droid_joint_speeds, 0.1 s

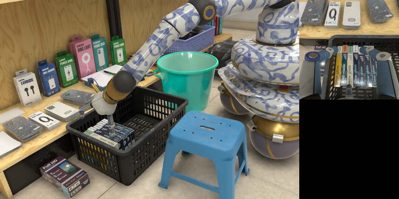R joints -18 87 -2 44 -62 41 -134, 774 58 197, 53 -47 -71, -84 -40 -36, 109, tips 0 -40 147, 33 19 147, -95 55 129. Torso joints 15. Camera 635 946 709, -8 -88 -47, -99 12 -6

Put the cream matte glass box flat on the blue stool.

[0.02, 0.28, 0.00, -0.31, 0.02, 0.01, -0.04, 0.23, 0.000, 0.000, 0.000, 0.000, 0.000, 0.000, 0.000, 0.000, 0.000, 0.000]
